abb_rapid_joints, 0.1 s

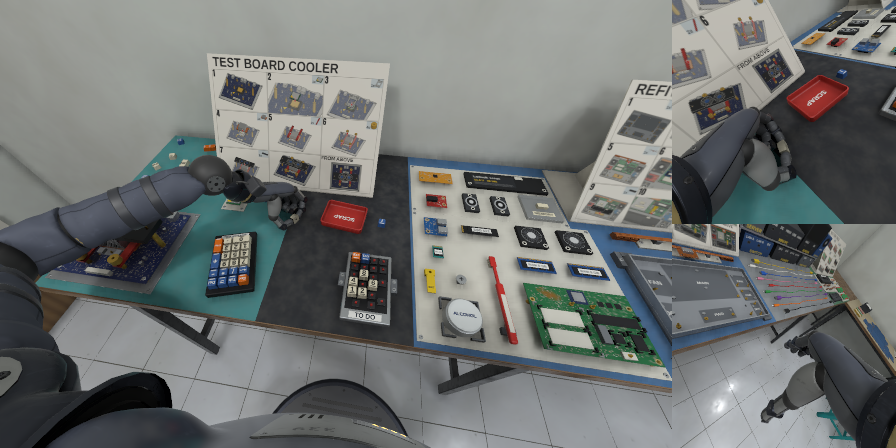R joints 89 146 -77 110 -99 67 -156, 109 -700 1007, 0 0 -100, 53 -85 0, 96, tips 15 -12 123, 21 106 124, 4 106 125, -13 107 122, -28 104 102. L joints 51 60 -62 110 78 -49 24, 500 170 847, -17 -34 -93, -90 45 0, 7, tips 18 -30 106, 18 -61 108, 6 -44 74, -10 -41 66, -22 -39 59. Torso joints 632. Base. Camera 125 12 1336, 61 10 -78, 16 -99 0
T_ROB_R: MoveAbsJ [88.7,146.3,-77.4,109.7,-99.2,66.6,-156.2], vmax, fine, tool0;
T_ROB_R: g_MoveTo 96.0;
T_ROB_R: Set_thumb [15.0,-12.0,123.1];
T_ROB_R: Set_index [21.1,105.7,124.2];
T_ROB_R: Set_middle [4.0,106.3,125.3];
T_ROB_R: Set_ring [-12.5,106.7,121.6];
T_ROB_R: Set_little [-28.1,104.4,102.2];
T_ROB_L: MoveAbsJ [51.1,60.3,-61.6,110.4,77.8,-48.7,23.9], vmax, fine, tool0;
T_ROB_L: g_MoveTo 7.2;
T_ROB_L: Set_thumb [17.6,-30.0,106.3];
T_ROB_L: Set_index [18.1,-60.9,108.0];
T_ROB_L: Set_middle [6.4,-43.5,74.1];
T_ROB_L: Set_ring [-9.7,-40.6,66.3];
T_ROB_L: Set_little [-21.7,-39.0,59.1];
Set_torso [631.5];
Set_base [0.0,0.0,0.0];

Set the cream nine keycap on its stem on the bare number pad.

T_ROB_L: g_MoveTo 3.3;
T_ROB_L: Set_thumb [17.6,-31.9,106.3];
T_ROB_L: Set_index [18.8,-57.5,107.9];
T_ROB_L: Set_middle [6.3,-43.4,73.7];
T_ROB_L: Set_ring [-9.8,-40.6,66.5];
T_ROB_L: Set_little [-21.5,-39.0,59.0];
Set_base [-0.1,0.0,0.0];
